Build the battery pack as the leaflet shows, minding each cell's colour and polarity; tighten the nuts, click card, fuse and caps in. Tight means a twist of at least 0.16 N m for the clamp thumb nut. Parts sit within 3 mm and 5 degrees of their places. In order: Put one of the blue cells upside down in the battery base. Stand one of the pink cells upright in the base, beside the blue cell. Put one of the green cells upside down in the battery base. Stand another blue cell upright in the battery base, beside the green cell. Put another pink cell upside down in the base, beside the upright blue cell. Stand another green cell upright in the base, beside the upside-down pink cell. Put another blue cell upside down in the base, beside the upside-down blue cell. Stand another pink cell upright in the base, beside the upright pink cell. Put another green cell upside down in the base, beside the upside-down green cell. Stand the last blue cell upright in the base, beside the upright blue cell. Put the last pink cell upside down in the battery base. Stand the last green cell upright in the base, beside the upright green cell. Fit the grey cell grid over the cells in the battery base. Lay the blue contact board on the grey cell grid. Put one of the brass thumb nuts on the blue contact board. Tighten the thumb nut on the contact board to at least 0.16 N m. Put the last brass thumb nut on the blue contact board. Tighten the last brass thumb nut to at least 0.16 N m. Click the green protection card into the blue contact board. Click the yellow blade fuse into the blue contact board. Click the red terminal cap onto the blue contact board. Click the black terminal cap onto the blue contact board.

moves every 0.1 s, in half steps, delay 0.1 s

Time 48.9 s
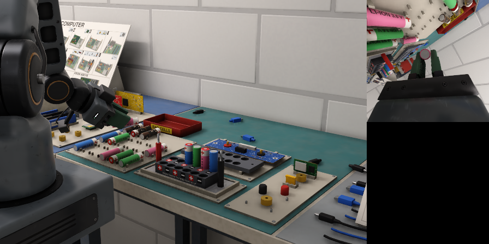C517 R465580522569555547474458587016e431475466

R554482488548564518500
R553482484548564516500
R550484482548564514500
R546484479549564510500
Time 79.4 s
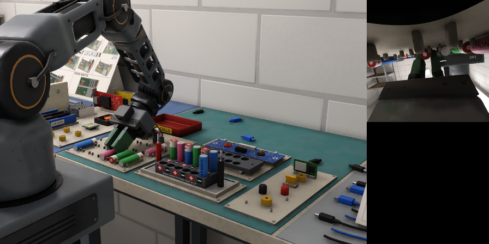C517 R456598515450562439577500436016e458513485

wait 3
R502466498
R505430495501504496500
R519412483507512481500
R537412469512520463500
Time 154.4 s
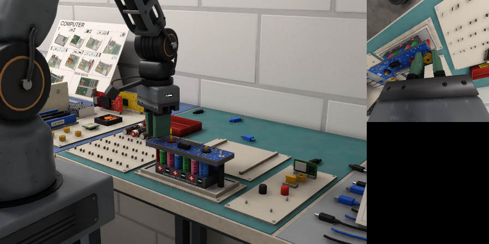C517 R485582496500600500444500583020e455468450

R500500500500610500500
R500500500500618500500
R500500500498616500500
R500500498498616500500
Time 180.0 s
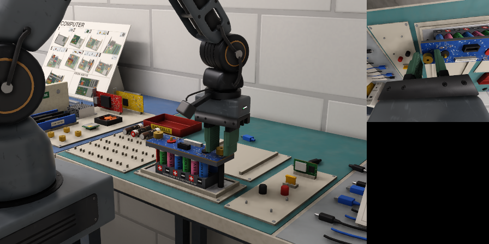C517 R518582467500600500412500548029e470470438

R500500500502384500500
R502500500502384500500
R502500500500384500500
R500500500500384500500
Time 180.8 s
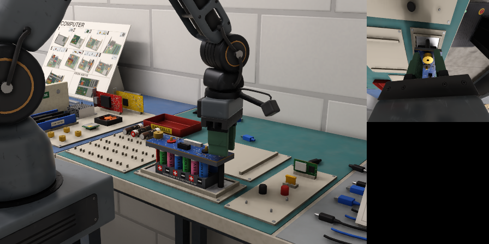C517 R519582467500600500470500405028e470470438

R500500500502384500500
R500500500502384500500
R500500500500384500500
R500498500500384500500
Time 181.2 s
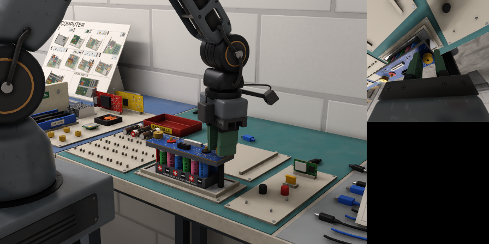C517 R519582467500600500554500416028e470470438

R500498500502386500500
R500500500502386500500
R500500500500384500500
R500500500500382500500
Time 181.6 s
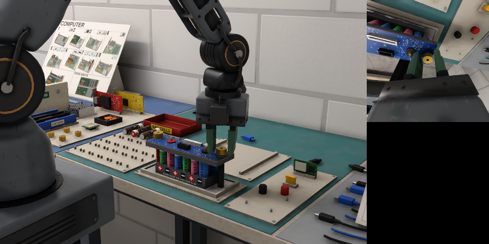C517 R519582467500600500599500488028e470470438

R500500500502384500500
R500500500502384500500
R500500500500384500500
R500500500500384500500
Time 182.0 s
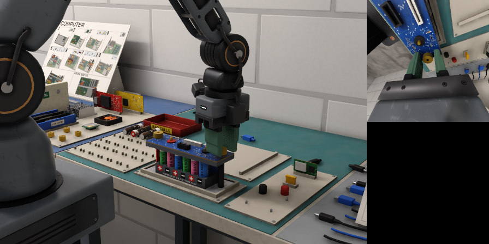C517 R519582467500600500572500569028e470470438

R500500500500384500472
R500500500502384500500
R498500500502400500500
R500500500500482500500
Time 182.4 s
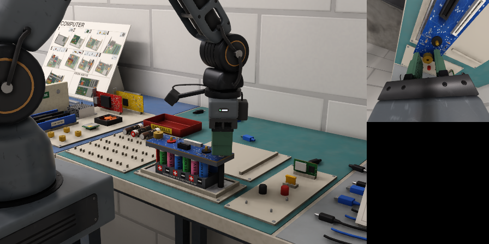C517 R518582468500600500494500600025e470470438

R500500500498570500500
R500500500498610500500
R500500500498616500500
R500500500498616500500
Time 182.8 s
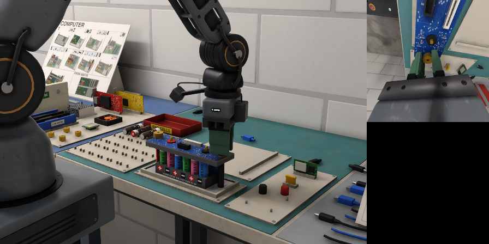C517 R518582468500600500542500591019e470470438

R500500500498618500500
R500500500498618500500
R500500500498616500500
R500500500498616500500
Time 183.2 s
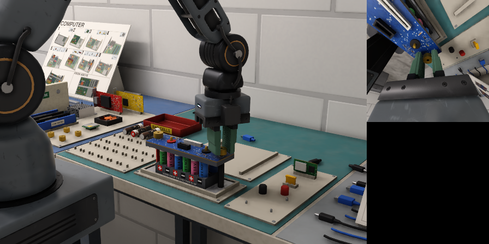C517 R518582468500600500597500525019e470470438

R500500500500616500500
R500500500500616500500
R500500500498618500500
R500500500498618500500
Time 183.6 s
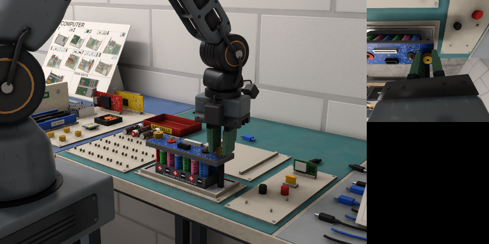C517 R519582468500600500581500441019e470470438

R500500500498616500500
R500500500498616500500
R500500500498616500500
R500500500498616500500
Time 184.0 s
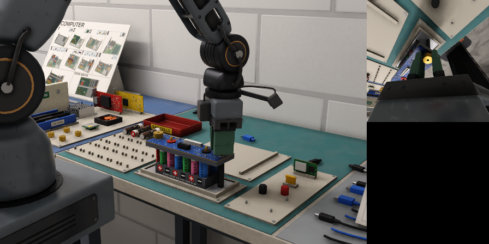C517 R519582467500600500506500400019e470470438

R500500500498618500500
R500500500498618500500
R500500500498616500500
R500500500498616500500
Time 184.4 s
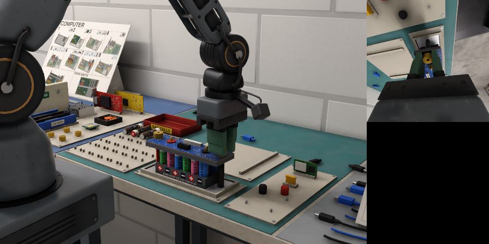C517 R519582467500600501426501433019e470470438

R500500500498616500500
R500500500498616500500
R500500500498618500500
R500500500498618500500
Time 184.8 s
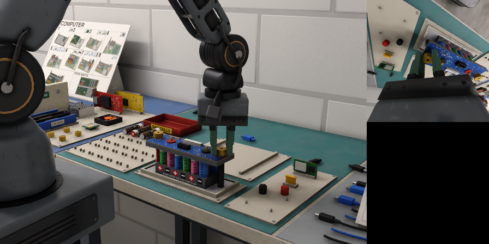C517 R518582467500600500401500514019e470470438

R500500500498608500500
R500500500500568500500
hold
hold
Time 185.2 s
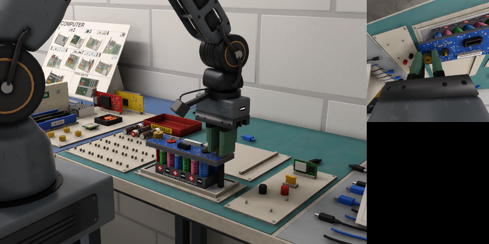C517 R518582467500600500429500570019e470470438

R500500500500500500500
hold
R500500500500500500510
R500500500500496500509
R500500500500486500500
R500500500500448500500
R500500500500406500500
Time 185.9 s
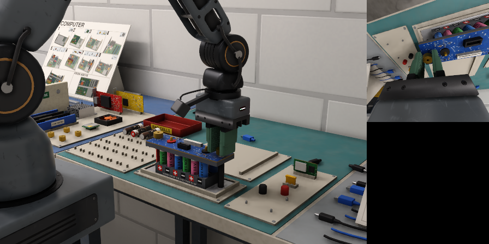C517 R518582467500600500426500567024e470470438

R500500500500388500500
R500500500502384500500
R500500500502384502500
R500500500500384500500
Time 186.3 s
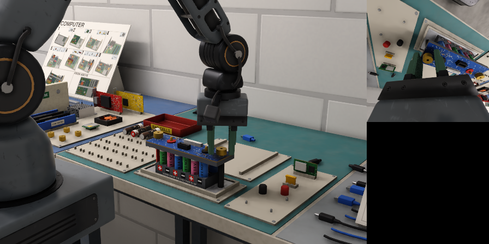C517 R518582467500600500400500495028e470470438

R502500500500384500500
R500500500502384500500
R500500500502384500500
R500500500500384500500
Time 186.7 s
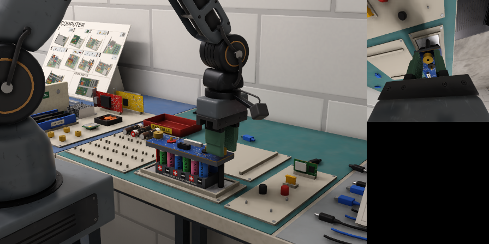C517 R518582467500600500440500420028e470470438

R500500500500384500500
R500500500500384502500
R500500500500384502500
R500500500502384500500
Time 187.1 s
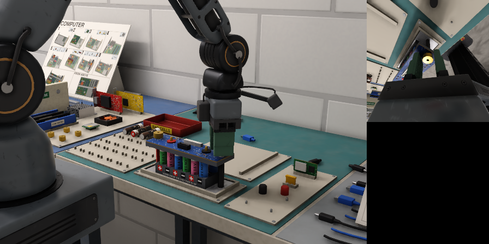C517 R518582467500600500524500403028e470470438

R500500500502384500500
R500498500500384500500
R500500502500384500500
R500500500502384500500
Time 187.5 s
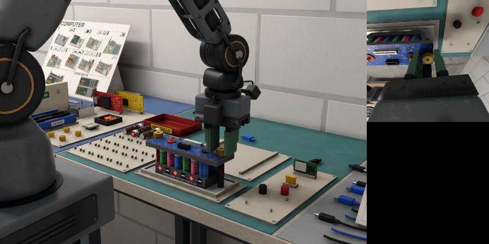C517 R518582467500600500590500457028e470470438

R500500500502384500500
R500500500500384500500
R500500500500384500500
R500500500502384500500
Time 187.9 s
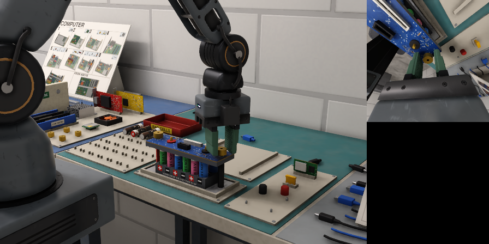C517 R518582468500600500591500542028e470470438

R500500500502384500500
R500500500500384500472
R500500500500384500500
R500500498500400500500
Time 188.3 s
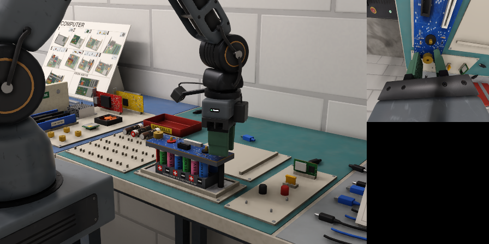C517 R518582468500600500525500597028e470470438

R500500498500482500500
R500500500500570500500
R500500500500610500500
R500500500500616500500
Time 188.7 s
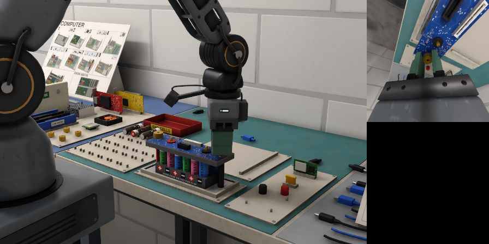C517 R518582467500600500510500600019e470470438

R500500500498616500500
R500500500498618500500
R500500500498618500500
R500500500498616500500
